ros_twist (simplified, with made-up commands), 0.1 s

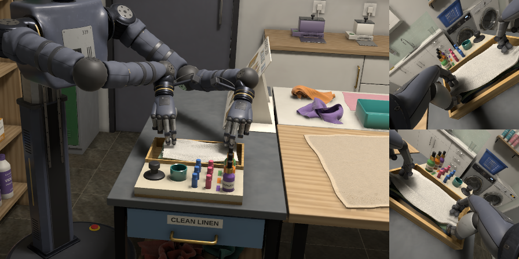R 494 45 59, 14 -2 -99, 63 -77 10, 29, tips 15 25 124, 24 69 126, 6 69 125, -10 40 66, -21 39 59. L 649 145 61, 2 -20 -98, -47 86 -19, 28, tips 15 -25 124, 23 -68 125, 6 -68 125, -10 -40 64, -22 -40 58. Base. Camera 1453 -1061 689, -57 73 -38, 78 63 4

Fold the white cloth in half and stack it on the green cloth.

right_twist: {linear: {x: 0.000, y: -0.003, z: 0.004}, angular: {x: 0.00, y: 0.00, z: 0.00}}
right_gripper: {position: 0.028}
right_thumb: {thumb_x: 0.000, thumb_y: 0.000, thumb_z: 0.000}
right_index: {index_x: 0.000, index_y: 0.000, index_z: 0.000}
right_middle: {middle_x: 0.000, middle_y: 0.000, middle_z: 0.000}
right_ring: {ring_x: 0.000, ring_y: 0.000, ring_z: 0.000}
right_little: {little_x: 0.000, little_y: 0.000, little_z: 0.000}
left_twist: {linear: {x: -0.008, y: -0.003, z: 0.015}, angular: {x: 0.00, y: 0.00, z: 0.00}}
left_gripper: {position: 0.028}
left_thumb: {thumb_x: 0.000, thumb_y: 0.000, thumb_z: 0.000}
left_index: {index_x: 0.000, index_y: 0.000, index_z: 0.000}
left_middle: {middle_x: 0.000, middle_y: 0.000, middle_z: 0.000}
left_ring: {ring_x: 0.000, ring_y: 0.000, ring_z: 0.000}
left_little: {little_x: 0.000, little_y: 0.000, little_z: 0.000}
cmd_vel: {linear: {x: 0.000, y: 0.000}, angular: {z: 0.00}}
